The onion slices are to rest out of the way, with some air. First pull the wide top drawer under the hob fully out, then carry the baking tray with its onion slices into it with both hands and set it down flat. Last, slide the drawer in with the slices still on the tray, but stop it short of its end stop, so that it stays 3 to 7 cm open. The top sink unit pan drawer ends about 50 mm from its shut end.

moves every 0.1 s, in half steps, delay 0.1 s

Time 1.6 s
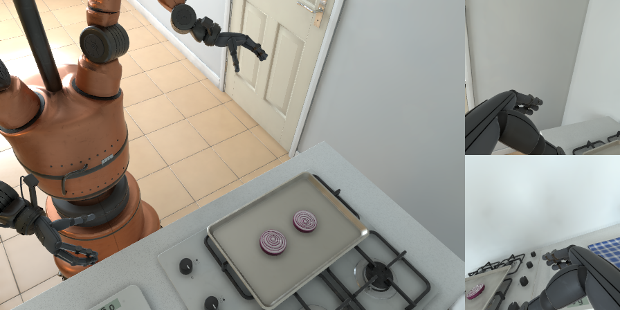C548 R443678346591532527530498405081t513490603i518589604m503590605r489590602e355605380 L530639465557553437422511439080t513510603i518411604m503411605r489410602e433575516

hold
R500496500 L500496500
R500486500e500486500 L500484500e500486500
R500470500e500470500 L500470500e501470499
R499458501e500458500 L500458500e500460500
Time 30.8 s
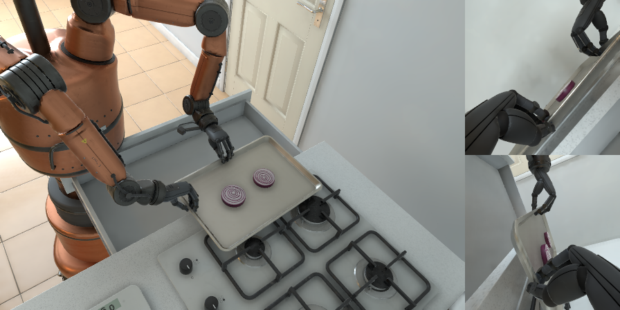C548 R493712392545588489575469559001t514527604i516541604m505541605r489541603e414617397 L516713438536574444460567563000t513465603i518456605m501456604r489455602e501623493

Rt504537478i500481488m500489493r502492496 Lt505465477i497525485m503508495r501504499
Rt503536479i499482489r501495497
Rt503537478m502490494
Rt504539476i499481488 Lm502511494r501505498
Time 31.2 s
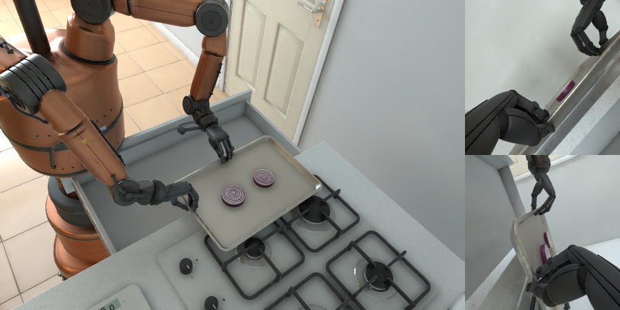C548 R493712392546588489575469559001t514527604i517540604m502540604r490539602e414617396 L516713438536574444460567563000t513465603i518456605m503455604r490455602e501622493

hold
Rm502490493 Lm501512493
hold
Lt503472485i498519490m500510494r500503499
Lt501490496i499507497m499504498r500501500
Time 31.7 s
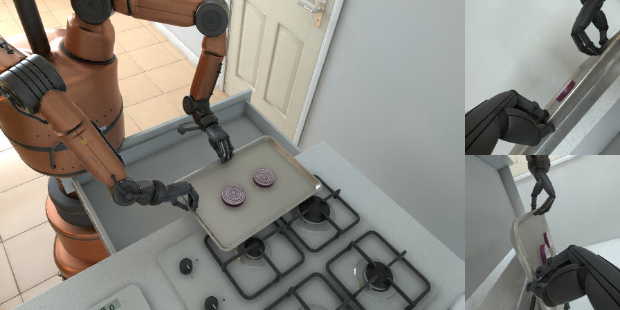C548 R493712392546588489575468559001t514527604i517541604m503541604r490539602e414617396 L516713438536574444460567563000t513465603i518456605m505456604r490455602e501623493

Lt500501500i500499500m499499500r500499500
Lt500503500i500497500m499497500r500497500
Rt503538477i499481489 Lt500504500i500495500m500495500r500495500
Lt500513500i500485499m500486500r500490500
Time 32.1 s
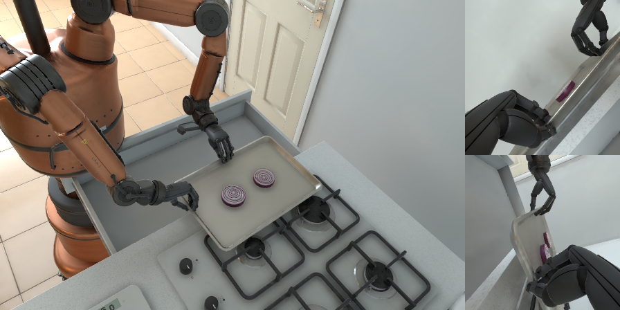C548 R493712392546588489575468559001t514527604i517541604m503541604r490539602e414617396 L516713438536574444460567563003t513469604i518453606m504454605r490453602e501622493

Lt500514500i500487500m499488501
Lt500510500i500492500r500491500
Lt500503500
hold
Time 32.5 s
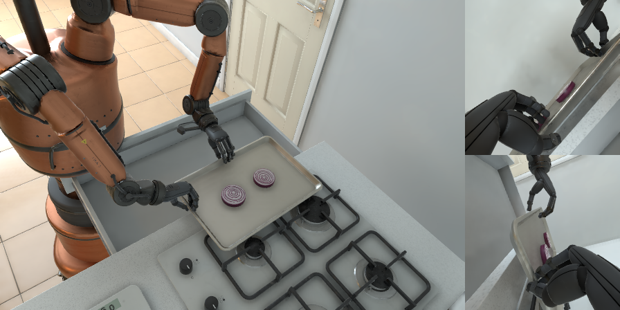C548 R493713392546588489575469559001t514527604i517541604m502541604r490539602e414617396 L516713438536574444460567563028t513481604i518441605m504441605r490443602e501622493

hold
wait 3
Rt502538477m502489493 L499496501
L493482510
L489466520
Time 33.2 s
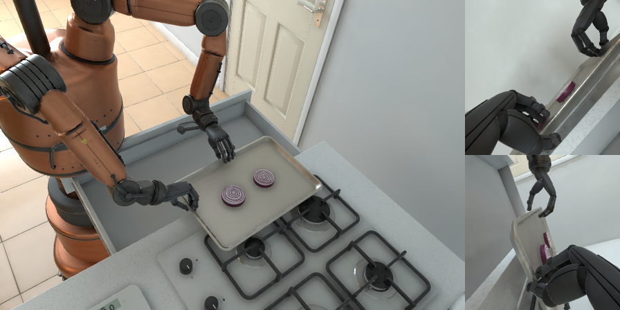C548 R493712392546588489575469559001t514527604i517541604m503541604r490539602e414617396 L516713438536574444460567563027t513481604i518441605m503441605r490441602e501622494

L491448531500496503500
L501438535499492507500
L528458526494484514500
L556484512493476521500
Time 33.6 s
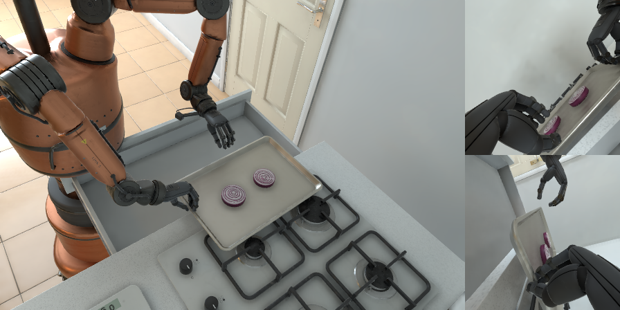C548 R493712392546588489575469559001t514527604i517541604m503541604r490539602e414617396 L515702444536575445455566560027t513481604i518441605m503441605r490441602e500612498

L571498503494472523500
L569500502494472523500
L565500503494472523500
L564502505494472523500
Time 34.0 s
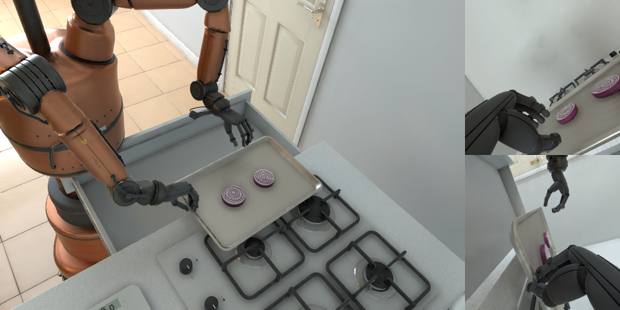C548 R493712392546588489575469559001t514527604i517541604m503541604r490539602e414617396 L530701445534579448433559545027t513481604i518441605m503441605r490441602e500607499

L562502503494472523500
L561500502494472523500
R500498500 L558500502494474523500
L557500503494472523500
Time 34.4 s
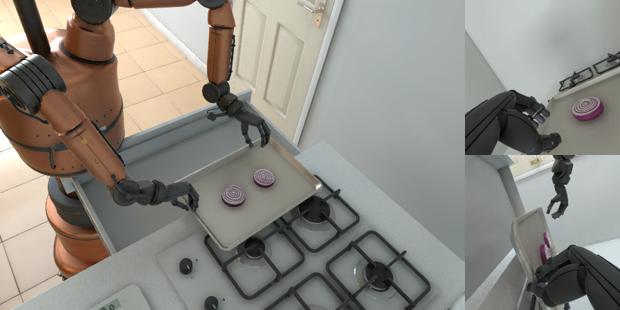C548 R493712392546588489575469559001t514527604i517541604m503541604r490539602e414617396 L543702446530582451416547527027t513481604i518441605m503441605r490441602e500605499

L554500503496472521500
L552500502494472523500
L547500502494472523500
L545500500494472523500
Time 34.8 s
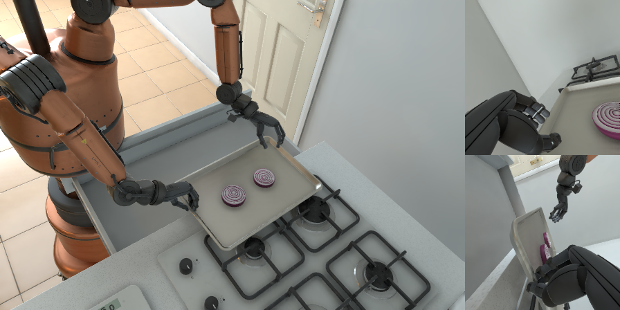C548 R493712392546588489575469559001t514527604i517541604m503541604r490539602e414617396 L555702447526585453406532506027t513481604i518441605m503441605r490441602e499604497

Rt501538477i499482489 L542498500494474523500
L540498500496472524500
L535498499497472523500
L533498499496472521500
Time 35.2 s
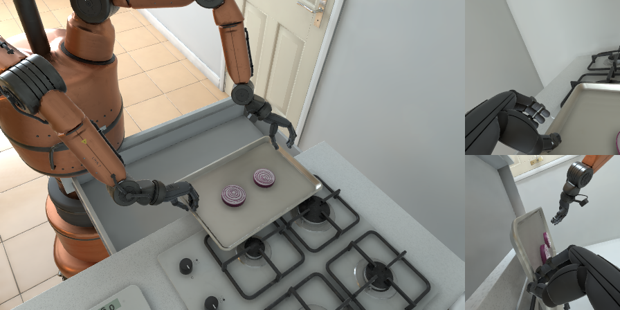C548 R493712392546588489575469559001t514527604i517541604m503541604r490539602e414617396 L564702447520587454402515485027t513481604i518441605m503441605r490441602e499603493

L530496499494472523500
L528494497494472523500
L524494496496472524500
L520496494496472524500
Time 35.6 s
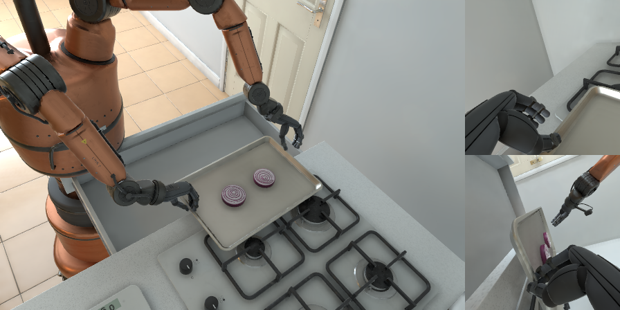C548 R493712392546588489575469559001t514527604i517541604m503541604r490539602e414617396 L570702446515588454406497465027t513481604i518441605m503441605r490441602e498602484

L518494493494472523500
L517490492494474520500
L516484490494478514500e467532412
L510486493497482511500e476526447
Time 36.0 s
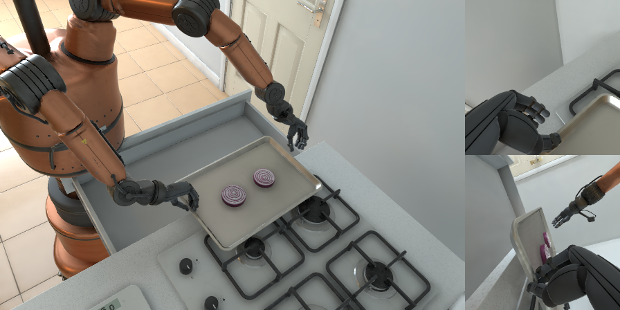C548 R493712392546588489575468559001t514527604i517541604m503541604r490539602e414617396 L574700443509588452416480449027t513481604i518441605m503441605r490441602e491604462

L506494500499486510500
L504498501500490508500
L504498501
L500498500500498500500
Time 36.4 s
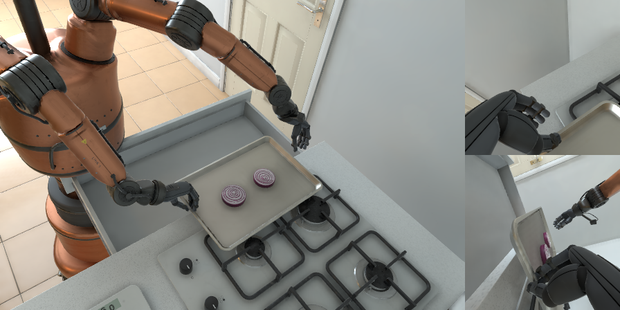C548 R493712392546588489575469559001t513527604i517541604m503541604r490539602e414617396 L575699443507588452423474441027t513481604i518441605m503441605r490441602e488609454

hold
hold
hold
hold
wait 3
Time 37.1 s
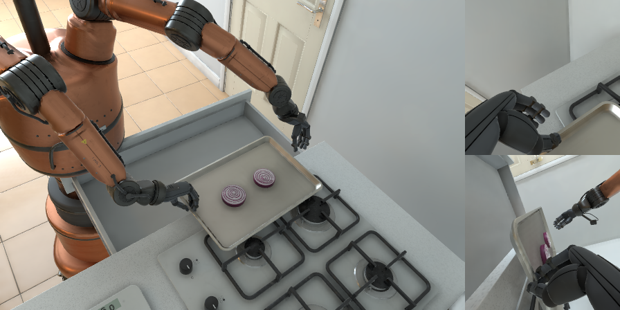C548 R493712392546588489575468559001t513527604i517541604m503541604r490539602e414617396 L575699443508588452423474441027t513481604i518441605m503441605r490441602e488609454

L501508496
Rt501538477i499483490r501495497 L504520490
L506534483
L507540476499500501500
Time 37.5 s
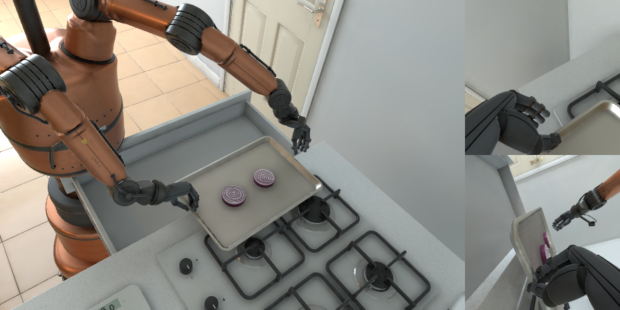C548 R493712392546588489575468559001t513527604i517541604m503541604r490539602e414617396 L576702441508588452423474441027t513481604i518441605m503441605r490441602e488612453

L504544476
L504538479
L503530483
L501520490
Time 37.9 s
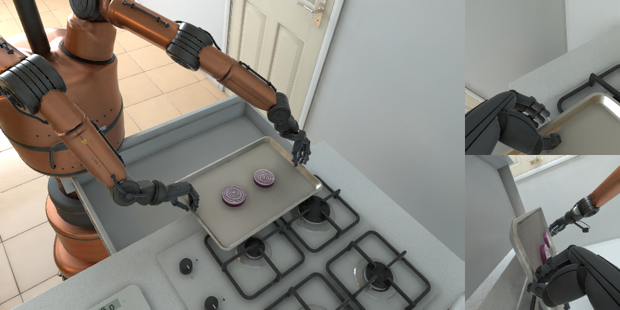C548 R493712392546588489575469559001t513527604i517541604m503541604r490540601e414617396 L577711436507587452423474441027t513481604i518441605m503441605r490441602e488624453

L500510494
hold
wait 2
Lt500495500i500505500m500506500r500505500
hold
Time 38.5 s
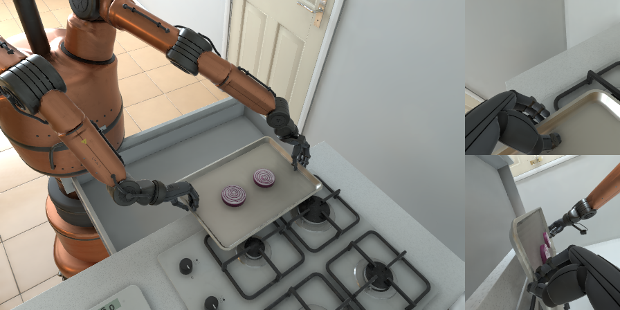C548 R493712392546588489575469559001t513527604i517541604m503541604r490540601e414617396 L577713435507587452424474441027t513481604i518441605m503441605r490441602e488628454

Li500505500m500506500r500506500
Lt500496501i500506500m500506500r500506500
Lt500497500i500505500m500506500r500506500
Lt500496500m500506500r500506500
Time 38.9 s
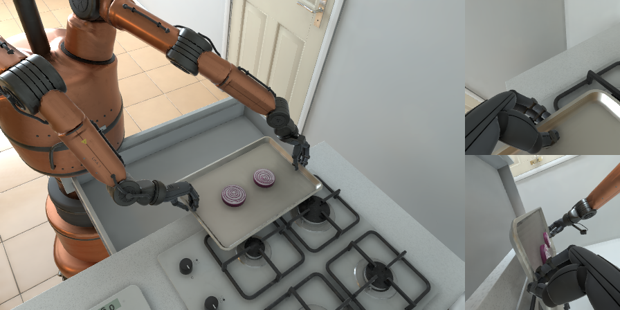C548 R493712392546588489575469559001t513527604i517541604m503541604r490540601e414617396 L577713435507587452424474441016t513476604i518447606m503448606r490447602e488628454

Lt500495500i500500499m500506500r500506500
Lm500506499r500506500
Lt500495500m500503499r500505500
Rt500536479i499485492m501490494r500496498 Lt500495500m500501499r500501499
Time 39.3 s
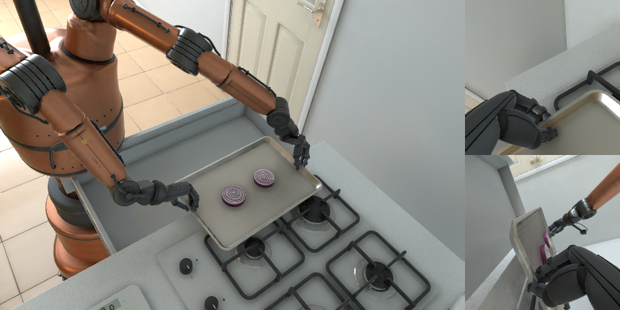C548 R493712392546588489575469559001t513527604i517541604m503541604r490540601e414617396 L577713435507587452424474441007t513471605i518448605m503454606r490454603e488628454

Rt498530485i499489495m501492496r500497498 Lt500495500i500499500
Rt498528486i500490495r500498499 Lt500495499
Rt499532483i498489495m500491495r501497498 Lt501485494i499508498m501507497r500503498
Rt500536479i495493496 Lt504472484i499518493m501512494r501506497
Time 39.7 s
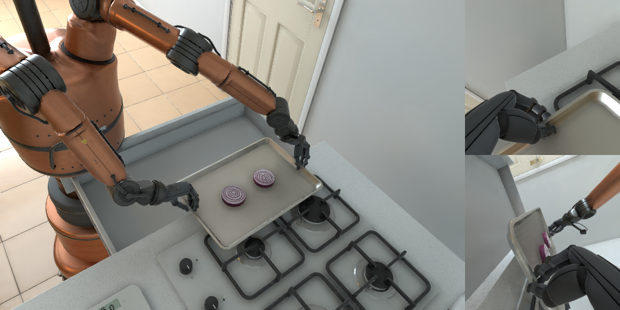C548 R493712392546588489575468558002t513526604i522540604m506541605r489540601e414617396 L577713435507587452423474441004t513466605i518446605m503453606r489453603e488628454

Rt502540476i494492496m498490494r501496498 Lt506463474i499524488m501516491r501508496
Ri495490495r501496498 Lt506465475i499523489
Rt501535481i498486493r501496498 Lt506465475m501516491r501507497
Rt503537478i500480488m502487492r501495498
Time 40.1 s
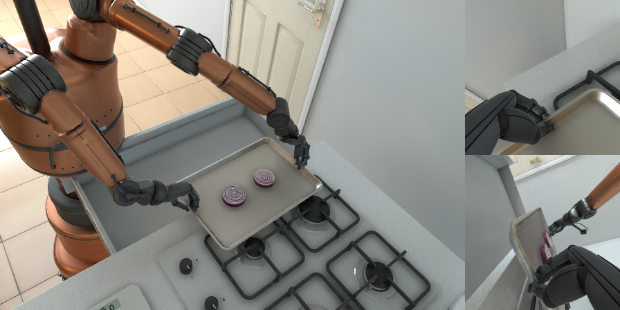C548 R493713391546588489575469559001t512528603i516542604m503542605r489541601e414617396 L577713435507587452423474442000t513463603i517449605m504454606r490454602e488628454

hold
Rt504538477i499482490r501496498
Rt502533483i499488494m502490494r501497499
Rt501528487i499491496m501492495
Rr501498499
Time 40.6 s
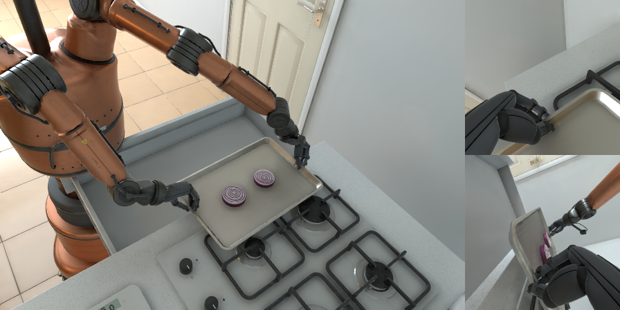C548 R493712392546588489575468559001t512527604i517541604m503541605r489540601e414617396 L577713435507587452423474442000t513463603i517450605m502455605r490454602e488628454

Ri499490495
Rt502532484i500485492m503489494r501497499 L499498501
Rt503535481i501482490m503488493r501497498
Rt504538477i501480488m503487492r501496498
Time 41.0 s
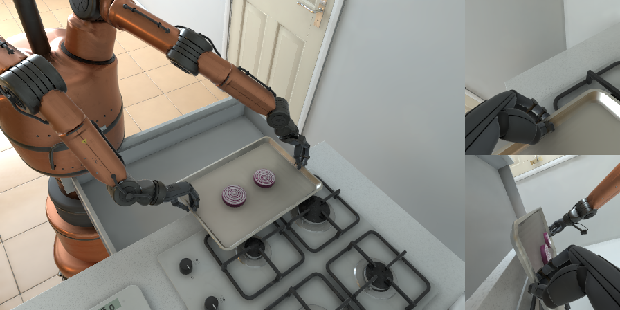C548 R493713392546588489575469559001t511527604i515541604m502542604r490541601e414617397 L577713435507587452423474442000t513463603i517450605m502455605r490454602e488628454

Rt502533482i499487493m501490493r500498499
Rt501529486i499491495m501492495r500499500
L497494500
hold
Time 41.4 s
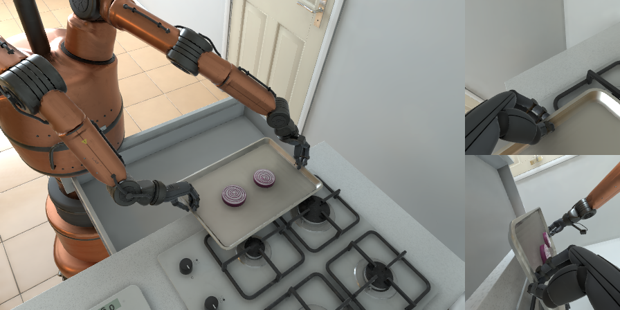C548 R493712392546588489575469558002t512527604i517541604m505541604r490540601e414617396 L577713435507587452423474442000t513463603i517450605m502455605r490454602e488628454

Ri501488495 Lt505466476m502516491r501506498
hold
hold
R499492501t502529486i502488493m498494497 L499490501
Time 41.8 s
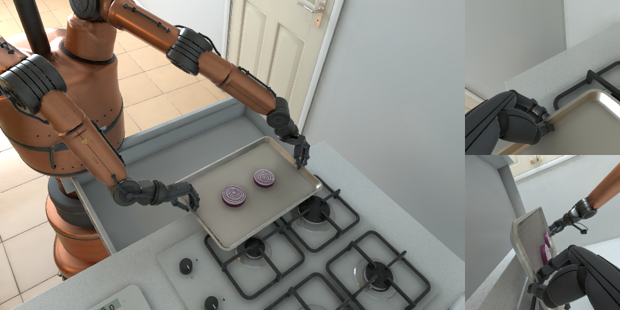C548 R493713392546588489575469558001t512527604i515540604m506541604r490540601e414617397 L577713435506587452423474442000t513464603i517450605m503455605r490454602e488628454

R499484501 L499484501
R499476501 L499476501
R499474501i501488494m500492495 L497472500
R499474501t503532483i500486493m501490494 L497472500
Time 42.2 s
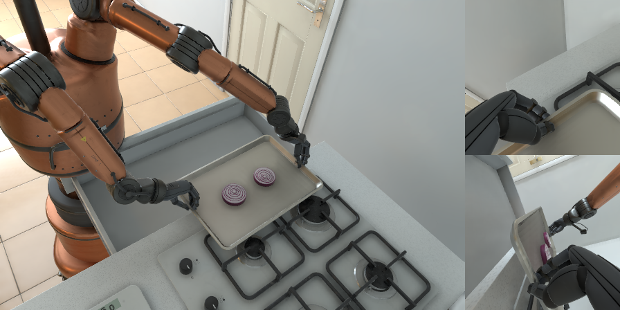C548 R493710392545588489575469558002t512527604i516541604m503541604r490540601e414615396 L577711435506587452423474442000t513464603i517450605m504455605r490454602e487626453

R499478501t504536480i500485492m501489494r500498499 L499476501
R499486501t505539477i499484491m502488493
Ri498485492
hold
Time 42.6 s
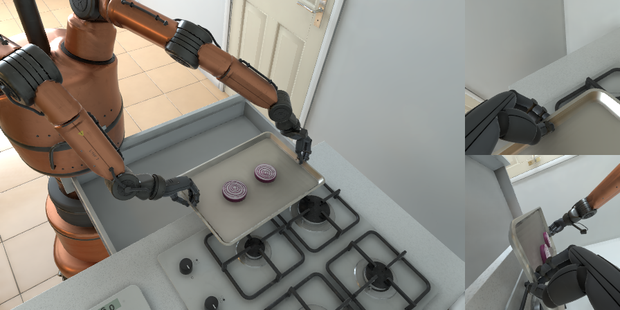C548 R493706392546588489575469558001t513527604i518541604m504541604r490540601e413611396 L577707435507587452423474442000t513463603i517450605m504455605r490454602e487622452

hold
R487498513 L487494510
R476496524499502501500 L476494521500500500500
R460494536i498485492m501487491 L462494532
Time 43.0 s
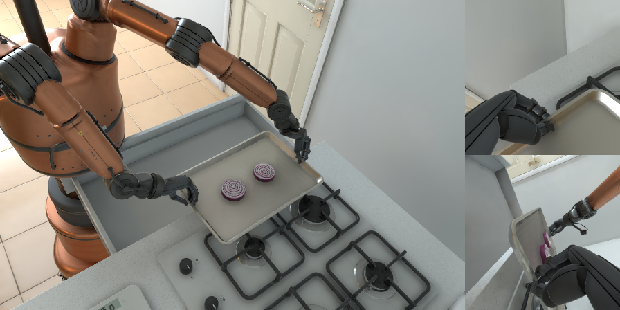C548 R492706393546588489575469558001t513527604i518541604m504541604r489540601e413610396 L576707436506587452423474442000t513463603i517450605m504455605r490454602e487621452

R449494548500502503500 L450496543501500501500
R434498559500504503500e499460510 L437498553501502501500
R425500566501504501500 L425502560501502501500
R417504567 L415504562
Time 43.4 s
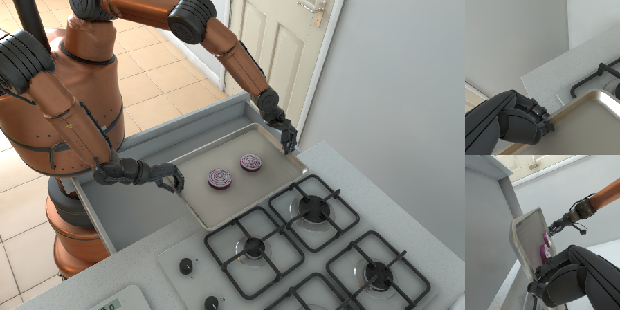C548 R480706404545588488576469557001t513527604i517541604m503541604r489541601e412603396 L565707446506588452422474443000t513463603i517450605m504455605r490454602e489606457

R415506564 L412504559501502501500
R413512560 L413506552t505466477i499523488m501517490
R415518556t503538477m502486491r500499500 L415514550
R419536552500502503500e517534511 L418532547
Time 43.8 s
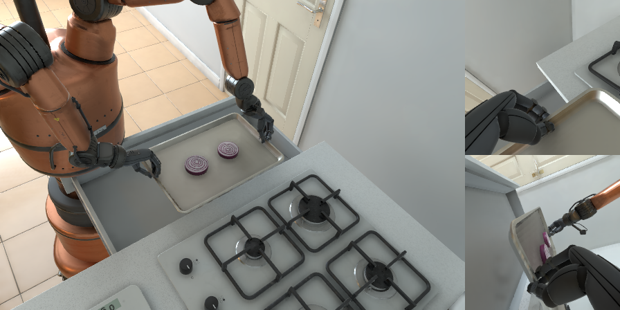C548 R462708417545588489576468556001t513527604i517541604m503541604r489540601e411600397 L547709459505588453422474443000t513463603i518450605m503455605r490454602e495594481

R430554546e520556509 L428550543
R450572535 L447572532
R464586524m502485490 L464586521
R482594513 L479594510
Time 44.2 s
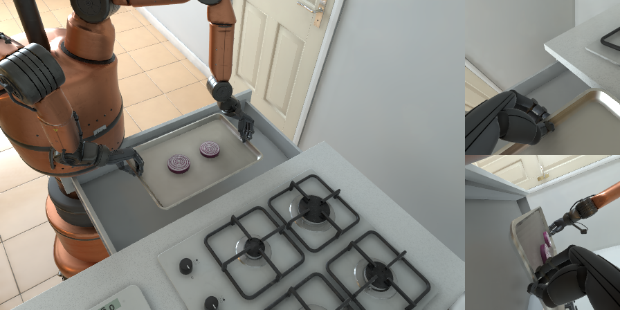C548 R448722426545589488577469556001t512527604i517541604m503541604r489540601e414611397 L534722467505588453422474443000t513463603i518450605m503455605r490454602e498600493

R493592504 L490594504
R497592503 L494594503
R500590503 L496590501
R500582503 L497582500
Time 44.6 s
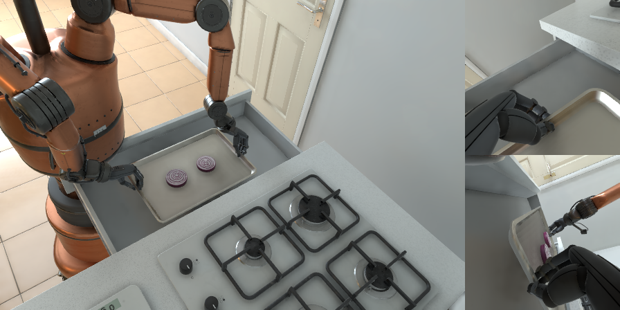C548 R447742427545589489577469556001t512527604i517541604m503541604r489540601e414632398 L532742468505588453422474443000t513463603i518450605m503455605r490454602e501620494

R499574501e493572524 L497576500t505467478
R500556500e494552520 L497560500
R501540501 L497544500
R501526501 L497528500
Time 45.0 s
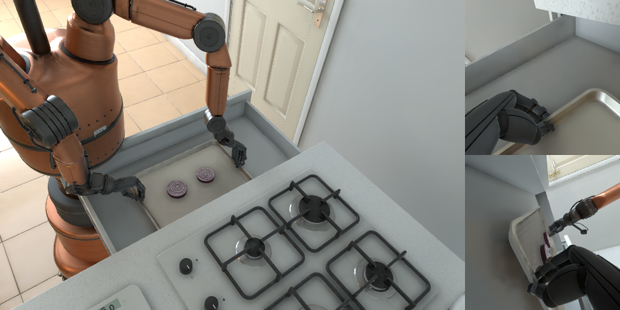C548 R447757427545589489577468556001t512527604i517541604m503541604r489540601e411647402 L532757468505588453422474443000t513463603i518450605m503455605r490454602e499635493

R500516500 L497518500
Rm501485489
R499502501
hold
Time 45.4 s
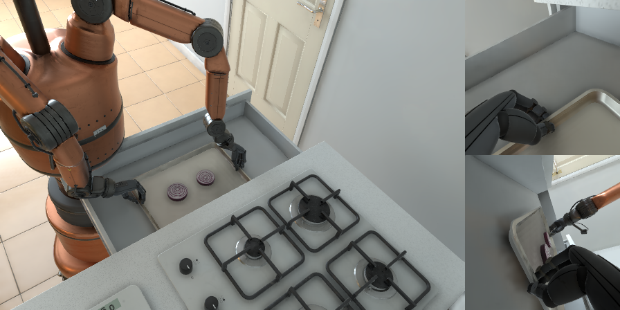C548 R447760427545589489577468556001t512527604i517541604m504541604r489540601e410652403 L532760468505588453422474443000t513464603i518450605m503455605r490455602e498640493

R500498500499500501500
L499496501
hold
L500498500
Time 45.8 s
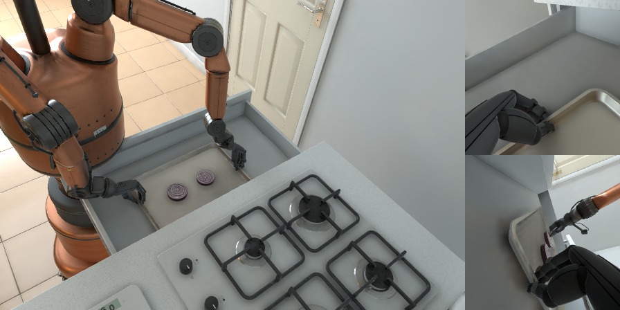C548 R447760427545589489576468556001t512527604i517541604m504541604r489540601e410652403 L532759468504588453422474443000t513464603i518450605m503455605r490454602e498639493

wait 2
Rr500500501
R500500500t502532484i499489494m500488492 L499500501t503473485i499517492m501513493r500504498
R500502500t500511497i500496499m500496498r501500500 L497502500t501490496i500506498m501505498r500501499
R499502501t500499500i500501500m500501500r500501499 L494504500t500501500i500499500m499499500r500499500
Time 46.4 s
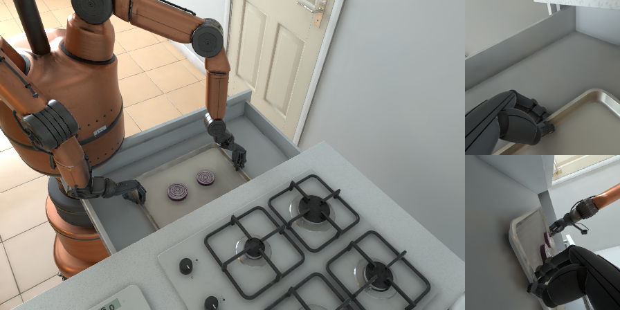C548 R447760427545589489576468556002t513527604i518541604m504541604r489540602e410652403 L532760468504588453422474443000t513464604i517450605m505455605r490455602e498640493

Rt499497500i499503500m500503500r500504499 L494504500t500503500i500497500m499497500r500496501
Rt500495500i500505500m500505500r499506500 Lt500504500i500495500m499495500r500494501
Rt500492500i500514500m500512500r499515501 Lt500512500i500490500m499488499r500491501
Rt501491501i500515501m500512501r500513501 L496500501500500500500i500489500m499489499r500490501
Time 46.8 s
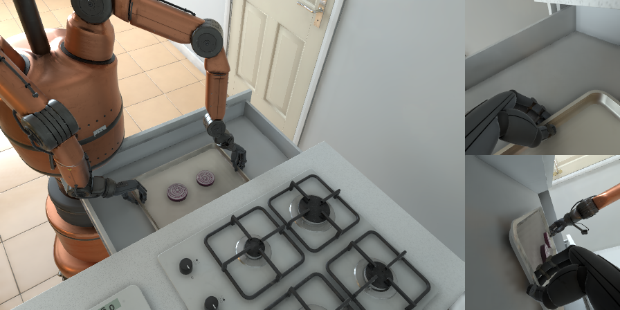C548 R447760427545589488577469556008t512525604i518545604m504545604r489545601e410652403 L532760468505588453422474443007t513468604i518445605m504451605r491453601e498640493

R493490501t501491501i500510501m499509501 L497486511i500495500m500490499r499488501
R486478503t501491501i500503501r501504500 L498466521t499503500i500503500m500493500r499486501
R480462503t500498500 L498440530i500506500m500500501r499494501
R476450504t500504500m500501500 L495418535m500503501r499500500
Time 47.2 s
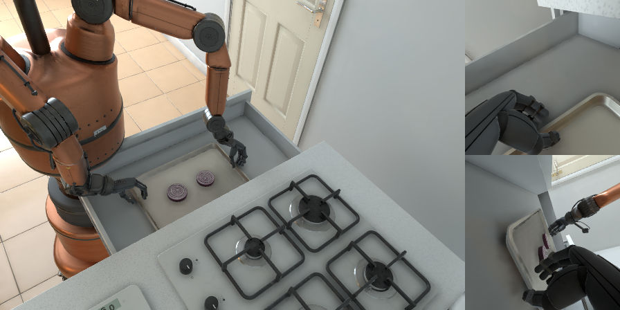C548 R445757428544589488577469556028t513516604i518557605m503556605r489556602e411650402 L532755471505588453422474443025t513478604i518440605m503440604r490440602e499636495

R473442501t500506500 L495406538r500504500
R473438498 L493404538
R472436497 L485408548496500499500
R472438497 L475420561493498496500
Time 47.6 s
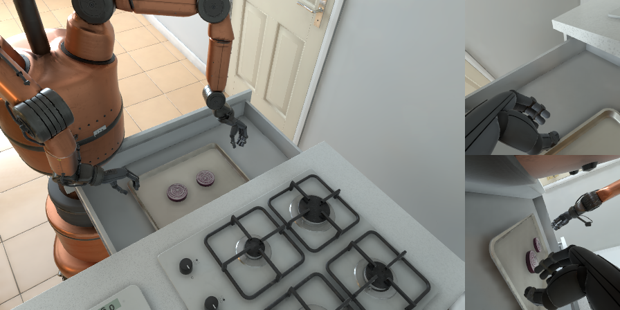C548 R439744428544589488577469556023t513521604i518556605m503557605r490557602e412639398 L530735479505588453422474443022t512478604i518443605m503443605r490442602e501617502

R472440491 L461440575490496493500
R470442481 L448458582487496490500
R469448471e489454480 L443478584485496490500
R469450466e487454482 L439488586483496489500
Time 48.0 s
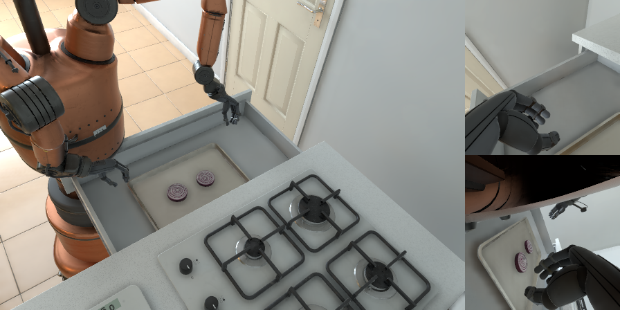C548 R433731425544589488577469556022t513522604i518556605m503557605r490557602e411628394 L521723495512584446422474443022t512478604i518443605m503443605r490443602e496605520

R471456459e485458481 L436496586482494487500
R471462453e478462477 L436498586482494487500
R469466449 L434500587482494487500
R469470446 L434500587482496487500
